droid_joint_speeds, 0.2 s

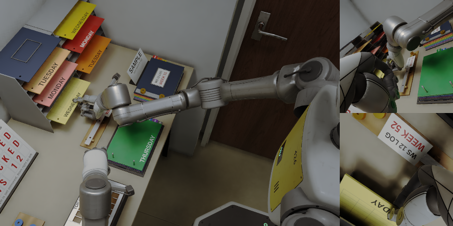R joints 42 18 -39 74 10 -65 -133, 841 -153 79, 98 0 -19, -19 0 -98, 0, tips 18 45 134, 18 58 136, 7 48 74, -11 44 65. L joints 82 62 -109 106 -12 -1 98, 618 90 160, 13 -23 -96, -49 83 -27, 0, tips 25 -67 94, 24 -59 110, 6 -43 69, -11 -41 63. Torso joints 777. Base. Camera 346 483 1128, 12 -56 -82, -95 -31 8

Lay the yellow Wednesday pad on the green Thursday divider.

[-0.49, 0.07, 0.00, 0.70, -0.58, -0.05, 0.21, 1.00, 0.000, 0.000, 0.000, 0.000, 0.000, 0.000, 0.000, 0.000, -0.005, 0.000, 0.003, -0.005, 0.01, 0.01, 0.00, 0.01, 0.00, 0.00, 0.00, 1.00, 0.000, 0.000, 0.000, 0.000, 0.000, 0.000, 0.000, 0.000, 0.000, 0.000, 0.000, 0.000, -0.003, 0.000, 0.000, 0.00]
